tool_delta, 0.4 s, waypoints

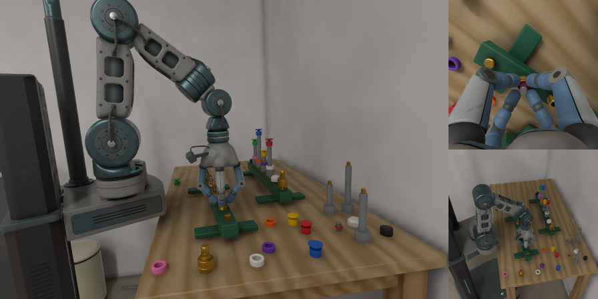R -20 244 662, 0 100 0, -1 0 100, 19, tips 0 -19 155, 19 0 155, 0 19 155, -19 0 156. Base. Camera 1150, -1 16 99, 100 6 0

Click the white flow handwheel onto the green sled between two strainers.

R495500490500500500525t500486502i513500502m500513502r487500502 B500500500
